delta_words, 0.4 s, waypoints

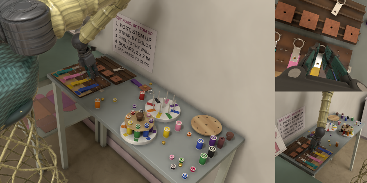R -189 864 1398, 25 94 22, 68 -1 -73, 20. Base. Camera 905, 4 57 82, 100 -7 0

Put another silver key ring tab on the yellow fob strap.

R up 4 open 15 B500500500
